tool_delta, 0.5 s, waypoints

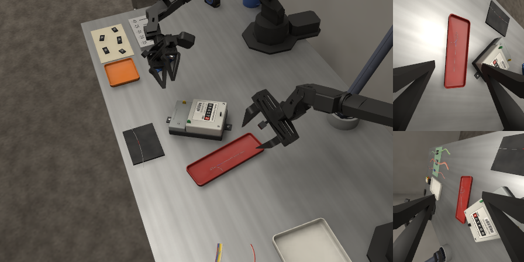R -120 796 869, 21 54 -82, -48 79 39, 66. L 108 838 693, -53 84 11, -51 -42 75, 66. Camera 992, -4 76 65, 100 5 0

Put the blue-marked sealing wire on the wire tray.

done
